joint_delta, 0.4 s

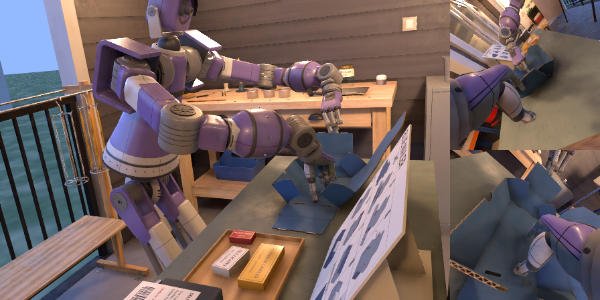R joints 88 38 -84 84 92 -46 -43, 534 -71 17, 11 -2 -99, 20 98 0, 45, tips 14 5 125, 15 87 125, 6 44 73, -10 41 64. L joints 76 55 -56 88 111 -62 -76, 526 196 109, 24 -18 -95, -1 98 -18, 38, tips 15 -10 124, 15 -83 126, 6 -44 74, -10 -40 66. Torso joints 468. Base. Camera 763 -1093 468, -43 86 -28, 90 41 -11

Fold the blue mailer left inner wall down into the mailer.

R487493496481502504484502t501499500i500502501m500500500r500500500 L561521503502522447530499t500500500i500500499m500500500r500500500 B500500500
